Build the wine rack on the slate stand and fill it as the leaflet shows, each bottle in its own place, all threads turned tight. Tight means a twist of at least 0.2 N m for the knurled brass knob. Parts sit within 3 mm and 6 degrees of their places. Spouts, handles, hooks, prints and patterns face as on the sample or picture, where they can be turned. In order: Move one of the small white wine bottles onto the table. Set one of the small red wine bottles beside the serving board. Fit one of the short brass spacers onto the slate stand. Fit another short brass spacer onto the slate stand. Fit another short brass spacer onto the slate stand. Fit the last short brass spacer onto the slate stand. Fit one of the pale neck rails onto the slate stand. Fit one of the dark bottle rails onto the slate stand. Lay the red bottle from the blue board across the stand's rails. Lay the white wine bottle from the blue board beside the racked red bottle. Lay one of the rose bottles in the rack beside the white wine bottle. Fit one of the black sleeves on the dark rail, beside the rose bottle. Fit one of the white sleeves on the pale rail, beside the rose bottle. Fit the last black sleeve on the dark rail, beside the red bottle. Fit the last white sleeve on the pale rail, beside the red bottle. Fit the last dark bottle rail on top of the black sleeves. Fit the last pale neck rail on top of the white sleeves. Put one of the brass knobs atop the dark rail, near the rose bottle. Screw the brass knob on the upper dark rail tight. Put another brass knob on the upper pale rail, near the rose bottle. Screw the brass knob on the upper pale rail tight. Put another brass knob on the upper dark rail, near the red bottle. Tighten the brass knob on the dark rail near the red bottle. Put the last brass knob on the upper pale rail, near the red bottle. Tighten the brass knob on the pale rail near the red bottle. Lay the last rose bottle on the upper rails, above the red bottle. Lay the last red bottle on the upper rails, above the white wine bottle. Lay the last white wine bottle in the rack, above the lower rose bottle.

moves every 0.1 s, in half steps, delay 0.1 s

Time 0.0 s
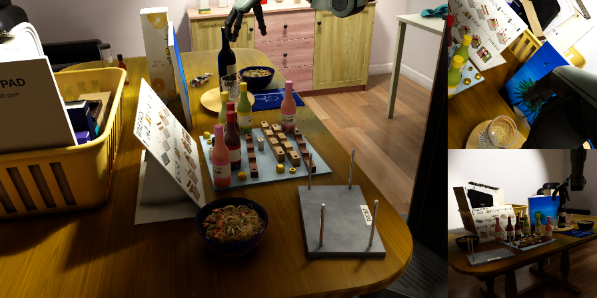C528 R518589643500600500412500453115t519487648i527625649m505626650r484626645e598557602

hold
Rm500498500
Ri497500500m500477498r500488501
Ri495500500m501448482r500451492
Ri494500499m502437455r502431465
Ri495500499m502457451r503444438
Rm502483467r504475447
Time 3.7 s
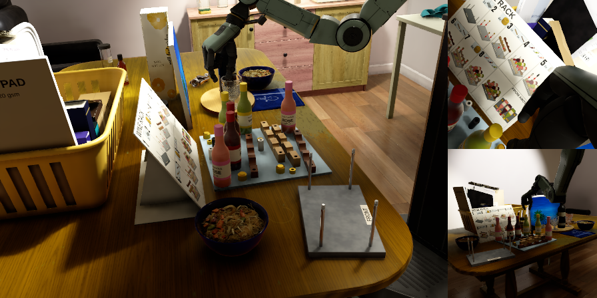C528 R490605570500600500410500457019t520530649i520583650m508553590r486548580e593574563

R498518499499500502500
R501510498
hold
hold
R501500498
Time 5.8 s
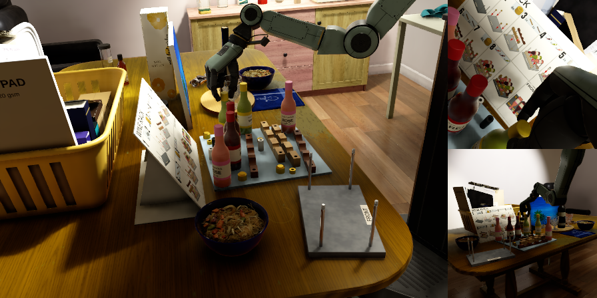C528 R492619565500600500410500457013t519533649i521577650m508553590r486548580e598579559

Ri500495500
Ri501494500
Rt501507499i501496499
Rt501515497i502491497m500500497r500500497
Rt502522494i503484494m500499496r500500496
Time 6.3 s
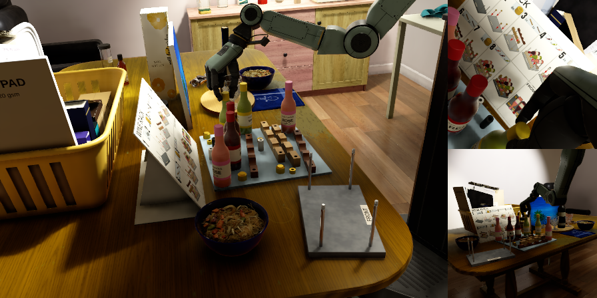C528 R492619565500600500410500457012t520531649i521572651m508553590r486548580e598579559

Rt502521494i503482493m500500496
Rt502521494i503480493m500500496r500500497
Rm500500496r500500497
Rm500500496r500500497
Ri502480493m500500496r500501497
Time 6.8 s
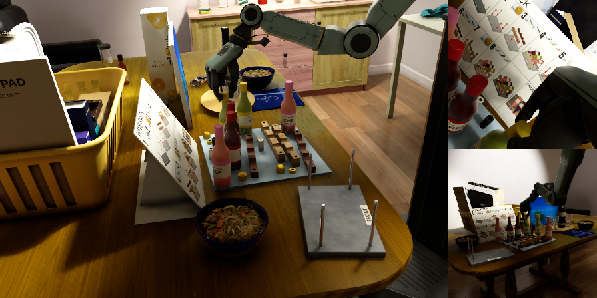C528 R492619565500600500410500457009t519534649i523572650m508553582r486549574e598579559

R500496500m500500496r500501497
R505484498501500498500
R513466490t503521494m500501497r500501497
R532452476502500494500
R553444461504500491500
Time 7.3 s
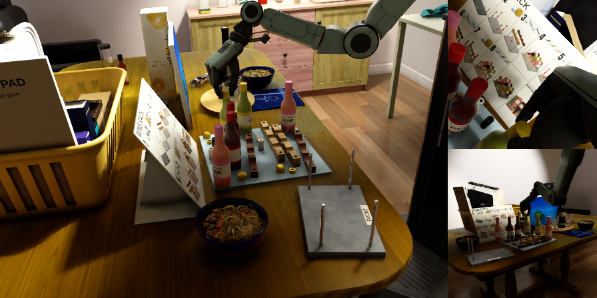C528 R494615564501600501410501457010t519534649i522573650m508553577r486550569e599580558

R564448444506500490500r500502499
R564458429506498492500
R555472415503498493500
R542480405500500494500
R528488397
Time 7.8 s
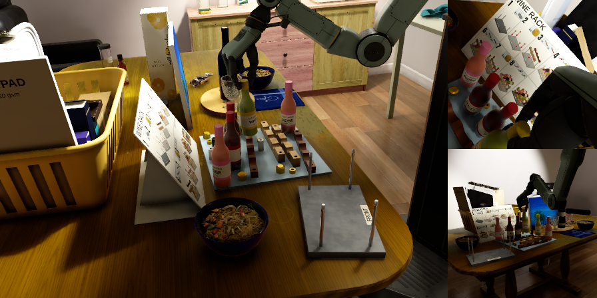C528 R510604546507600505410509457010t519534649i522572650m508554576r486552568e607585549

R516496394
R510504394497500501500
R503508395497500503500
R498512395497500503500
R495516396496500505500
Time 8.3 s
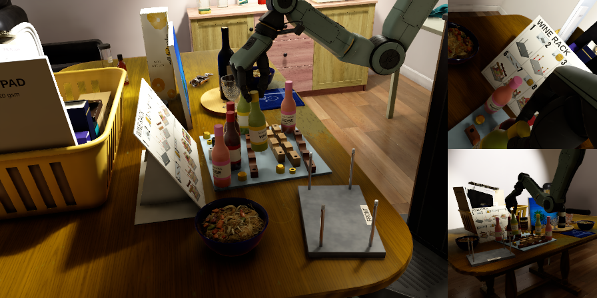C528 R513605516507600504410508457010t519534649i522572650m508554576r486552568e610587538

R493522397495498507500
R492526399495498507500
R491532407497500507500
R491538418497500507500
R494540441
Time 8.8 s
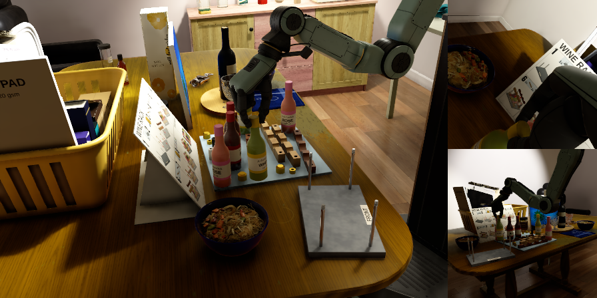C528 R511613489502600501410502456010t519534649i522572650m508554576r486552568e611587529

R496538468
R497528486
R499518497
R500508500497500501500
hold
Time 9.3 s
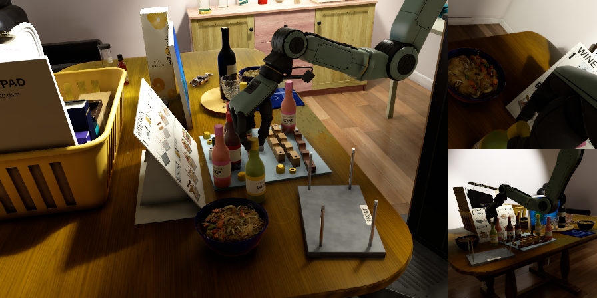C528 R510622482501600501410501456010t519534649i522572650m508554576r486552568e612587528

hold
R501500503t503516496i502485495
Rt501505499i501495499
R500500500t500499500i500501500
hold
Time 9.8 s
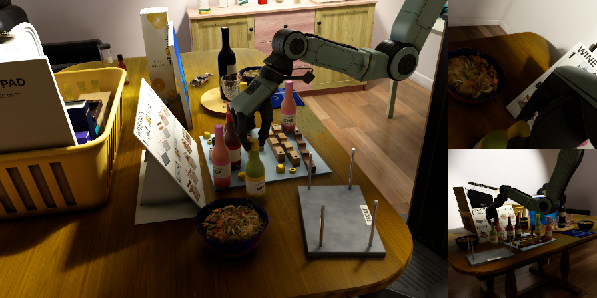C528 R510622482500600500410500456012t519532649i521574651m508554576r486552568e613587528

Ri500501500
Rt500499500
Rt500497500i499503500
Rt500494499i498508499m500500502r500498503
Rt500492499i498510499m500497505r500497507
Rt501493500m500499508r500497508
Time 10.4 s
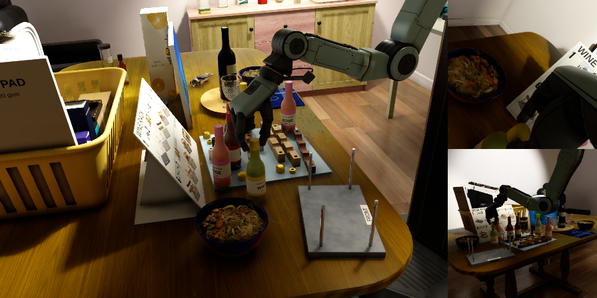C528 R510622482500600500410500456022t519526648i520582650m508553579r486550571e613587528

Rt501496500i500503500m500500504r500499507
Rt500502500m500500503r500500505
Rt500504500m500500503r500500503
Rt500505500
Rm500500503
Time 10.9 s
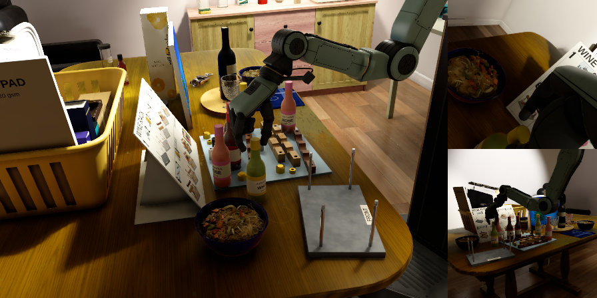C528 R510622482500600500410500456023t520526649i520585650m508552586r487549579e613587528

Rm500500503
hold
R500496500m500501502
R500482500
R500466506
R492460534t500502500
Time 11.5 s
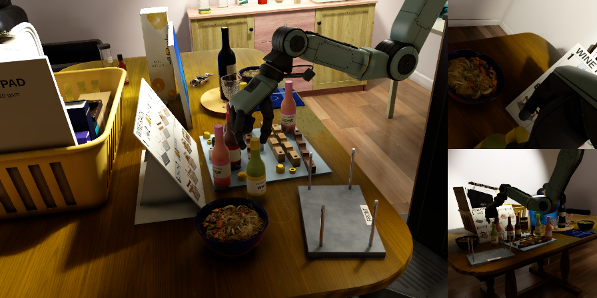C528 R510618482500600500410500456023t520527649i520585650m508553589r487549579e612587528

R483462567
R477470588t499500500
R475476598t500499500
R475480602t500499500
R475482602502502501500
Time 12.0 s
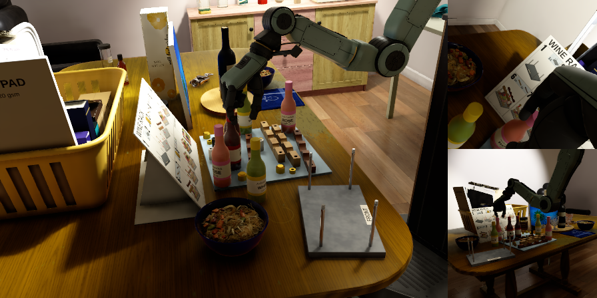C528 R504610506500600499410500456022t520528649i520585650m508553589r487549579e608586536

R476482600
R476482600
R473482601
R476486600
R476492594
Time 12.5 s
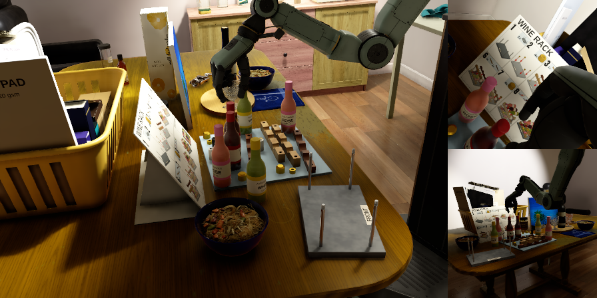C528 R497605534500600500410500457022t519528649i520585650m508553589r487549579e601582546

R480500580
R487510553
R495520528
R498516510
hold
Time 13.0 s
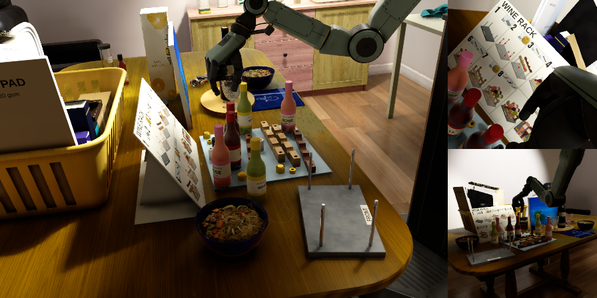C528 R494608547500600500410500457022t519528649i520585650m508553589r487549579e599580552

hold
hold
R507510488
R514520478
R514532476
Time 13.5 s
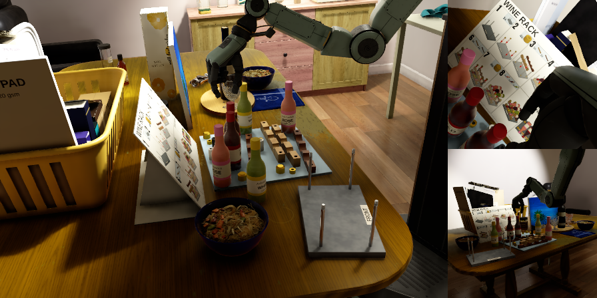C528 R495610545500600500410500457022t519528649i520585650m508553589r487549579e601582551

R510540480
R506540490
R502532496
R500516500
hold
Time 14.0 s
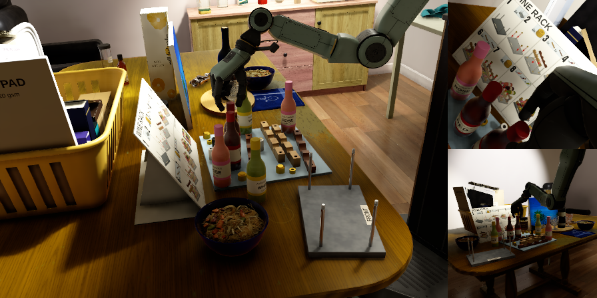C528 R497619542500600500410500457022t519528649i520585650m508553589r487549579e604584549

hold
Rt500501500i500499500
Rt500505500i500496500
Ri500496500
Rt500504500i500495500
R500500500t500504500i500495500
